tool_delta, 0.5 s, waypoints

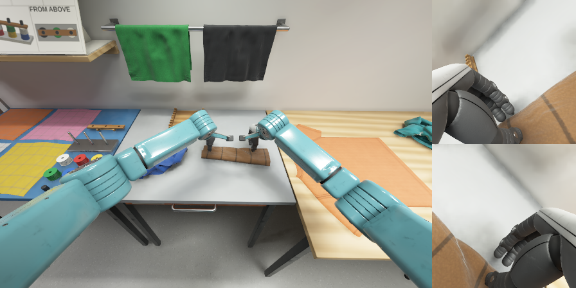R 153 498 489, 1 100 1, 1 -1 100, 20, tips 15 29 124, 21 65 125, 4 64 125. L -25 499 490, 0 100 1, -1 1 -100, 20, tips 15 -30 124, 21 -64 125, 4 -65 125. Base. Head 0 45. Camera 1290, 0 71 71, 100 0 0

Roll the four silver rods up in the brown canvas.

R500508500500500500501t500500500i500500500 L501492499500500500501t500501501i501500500m500500500 B500500500 E500500
